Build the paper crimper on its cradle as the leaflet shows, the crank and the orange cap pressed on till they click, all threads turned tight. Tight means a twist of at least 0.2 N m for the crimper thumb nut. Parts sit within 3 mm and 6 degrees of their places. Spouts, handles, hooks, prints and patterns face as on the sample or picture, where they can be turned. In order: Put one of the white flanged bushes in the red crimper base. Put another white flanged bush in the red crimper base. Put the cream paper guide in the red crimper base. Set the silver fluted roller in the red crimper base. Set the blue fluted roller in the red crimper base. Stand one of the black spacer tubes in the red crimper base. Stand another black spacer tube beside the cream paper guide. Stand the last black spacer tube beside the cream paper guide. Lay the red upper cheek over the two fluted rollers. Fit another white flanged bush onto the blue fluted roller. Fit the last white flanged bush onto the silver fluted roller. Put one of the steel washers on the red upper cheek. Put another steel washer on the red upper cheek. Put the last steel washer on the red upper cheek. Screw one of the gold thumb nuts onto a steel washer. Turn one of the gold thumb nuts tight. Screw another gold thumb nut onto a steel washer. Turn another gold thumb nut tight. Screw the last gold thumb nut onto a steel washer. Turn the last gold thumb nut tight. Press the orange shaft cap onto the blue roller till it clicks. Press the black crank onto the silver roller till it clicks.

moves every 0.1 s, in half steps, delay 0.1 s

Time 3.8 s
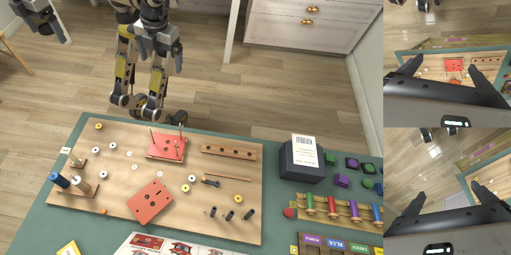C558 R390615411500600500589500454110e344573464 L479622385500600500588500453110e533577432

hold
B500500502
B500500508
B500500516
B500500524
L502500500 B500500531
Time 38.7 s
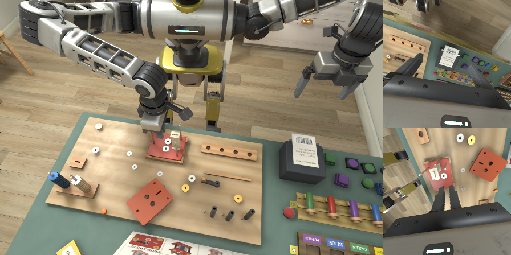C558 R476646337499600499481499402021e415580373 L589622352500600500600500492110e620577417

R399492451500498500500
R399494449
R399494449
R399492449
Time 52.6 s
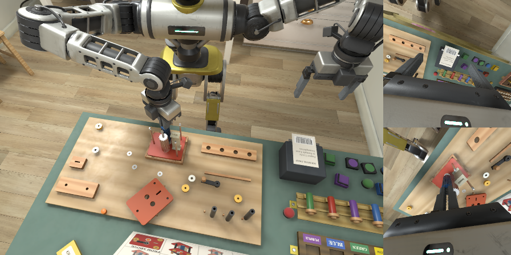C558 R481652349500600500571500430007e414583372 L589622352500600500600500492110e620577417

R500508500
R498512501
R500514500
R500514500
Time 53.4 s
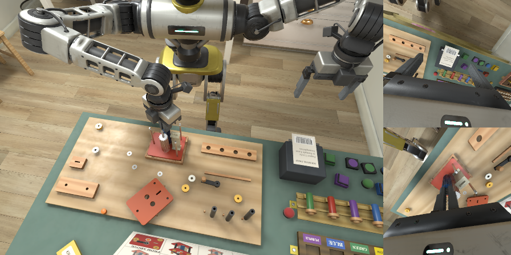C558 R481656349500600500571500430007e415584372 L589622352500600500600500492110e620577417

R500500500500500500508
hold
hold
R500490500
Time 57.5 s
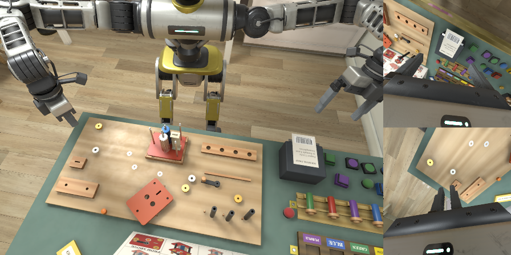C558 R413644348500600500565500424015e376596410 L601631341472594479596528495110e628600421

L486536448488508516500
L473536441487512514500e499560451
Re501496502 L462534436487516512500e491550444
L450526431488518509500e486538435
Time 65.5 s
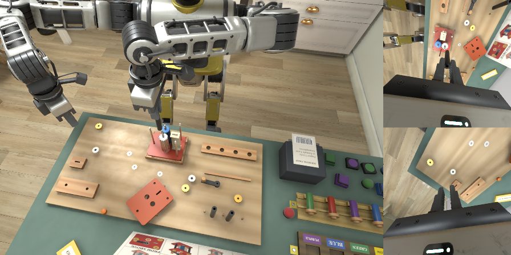C558 R413644348500600500565500424015e376595410 L477622341500600500477500403013e546576361

L466552528500524500500
L487554512500516500500
L499536502500508500500
hold
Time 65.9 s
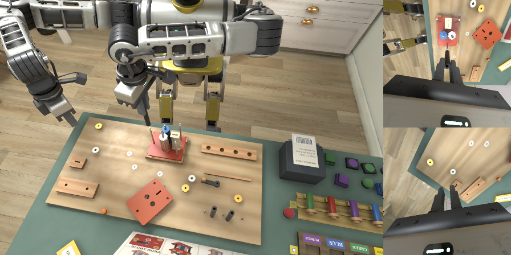C558 R413644348500600500565500424015e376595410 L469631348500600501460500408013e540580360

hold
hold
L500502500
L502506499
L502508499
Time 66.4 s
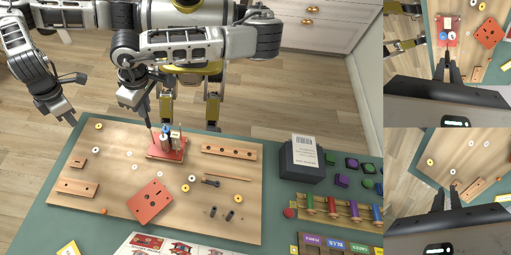C558 R413644348500600500565500424015e376595410 L469633347500600500459500409013e540581359

L500508500
L500510500
L500512500
L500512500
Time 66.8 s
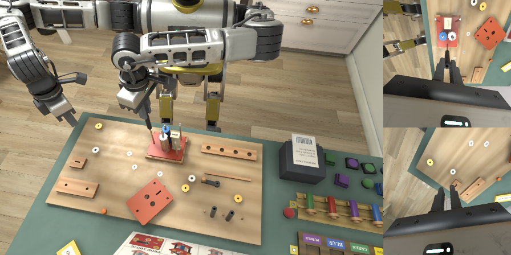C558 R413644348500600500565500424015e376595410 L469635348500600500459500409013e540582359

L500512500
L500508500
L500504500
hold
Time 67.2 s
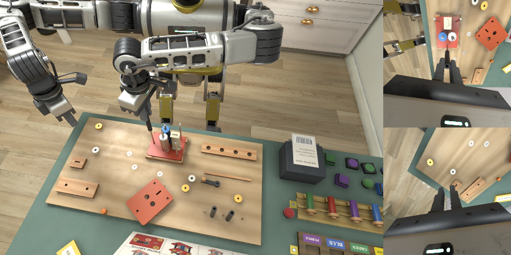C558 R413644348500600500565500424015e376595410 L469637347500600500459500409013e540583358

hold
L500520500
L500542500
L500554500e500518492
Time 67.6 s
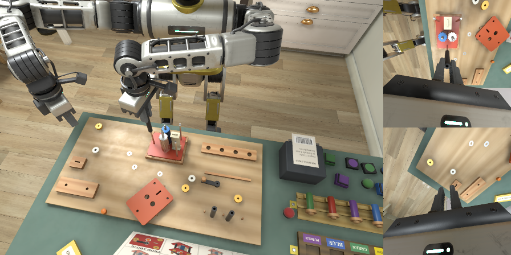C558 R413644348500600500565500424015e376595410 L469642348500600501459500409013e541585357

L500554500e500518492
L500556500e500522492
L499556498e498526492
L500550500e498520494
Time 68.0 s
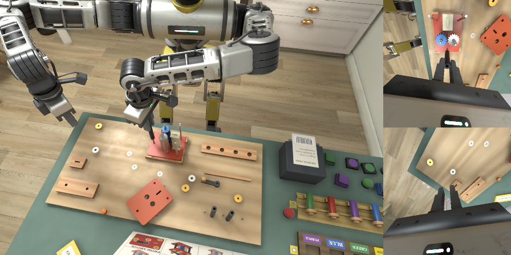C558 R413644348500600500565500424015e376595410 L469652347500600500459500409013e540588356

L500540500
L500528500
L500518500
L500508500
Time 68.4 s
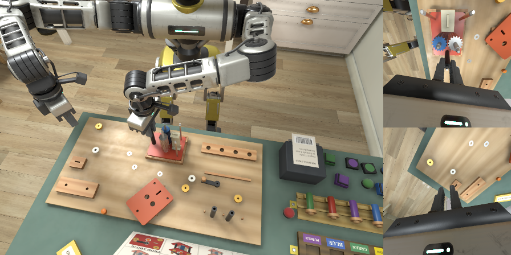C558 R413644348500600500565500424015e376595410 L469660347500600501459500409013e540592355

hold
hold
L500500500500500500510
L500500500500500500508
hold
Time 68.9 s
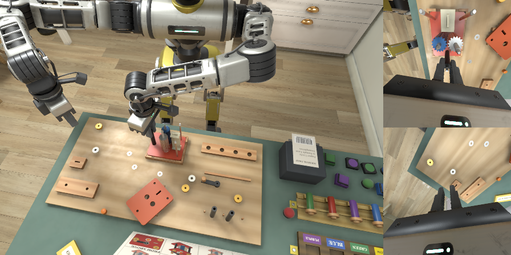C558 R413644348500600500565500424015e376595410 L469661347500600500459500409022e540593355

hold
L500488500
L500468500
L500444500500506500500
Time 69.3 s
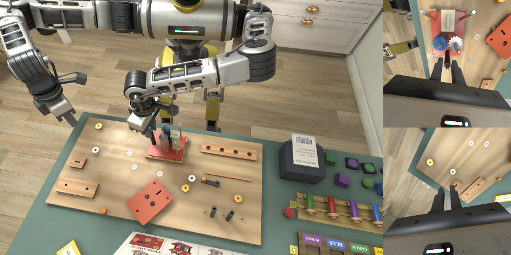C558 R413644348500600500565500424015e376595410 L469659347500600500459500409021e540593355

L500424500500516500500
L511418487500524500511
L526426466500530500500e522474506
L545454444500532500500e533486499
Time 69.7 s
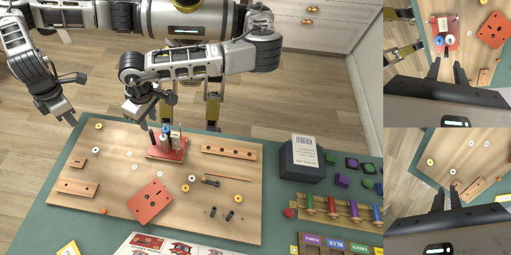C558 R413644348500600500565500424015e376595410 L471643346500600500447500415032e541587356

L557488428500530500500e541506491
L565512420500528500500e544522486
L567520417500528500500e542526488
L565522418500528500500e535524490
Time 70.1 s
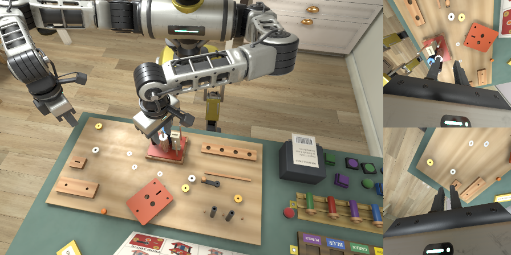C558 R413644348500600500565500424015e376595410 L483641330500600501430500429032e550588355

L565522418500526500500
L567520417500526500500
L567520417498526499500
L565520420498526499500
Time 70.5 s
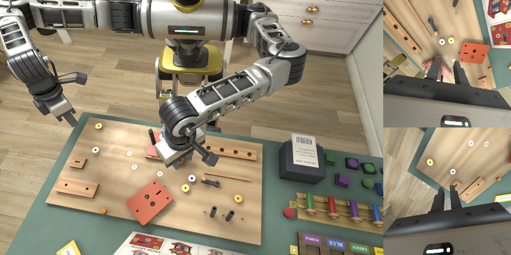C558 R413644348500600500565500424015e376595410 L499646310500600501416500445032e557595353

L563520420498528501500
L565522418498528501500
L565524418500526500500
L550530434499524498500
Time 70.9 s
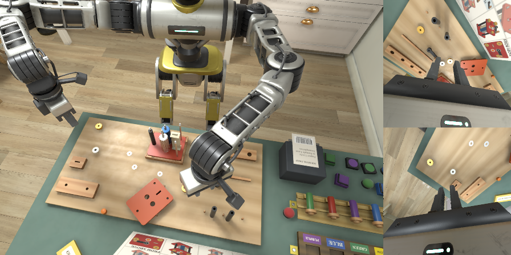C558 R413644348500600500565500424015e376595410 L511650295499600501408500461032e556599352

L529542463498520499500
L510540485498514499500
L503522495
L499504498498502501500
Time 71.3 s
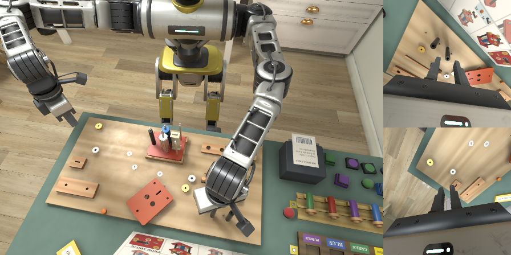C558 R413644348500600500565500424015e376595410 L517658288500600501404500473032e551605351

hold
hold
L498514501500500500491
L498528501
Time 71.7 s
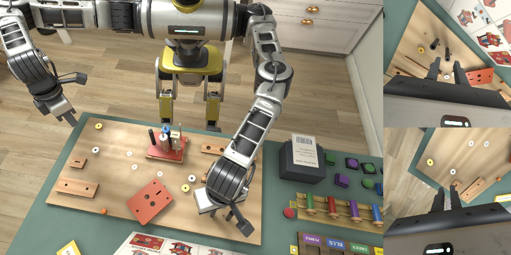C558 R413644348500600500565500424015e376595410 L517659288500600500404500473023e552606351

L498532501
L499526498e496504499
L500522500e497504497
L500518500
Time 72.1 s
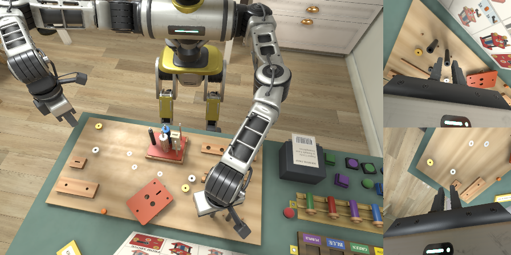C558 R413644348500600500565500424015e376595410 L517664288500600500404500473023e552608351

L500514500
hold
hold
L500500500500500500477
hold
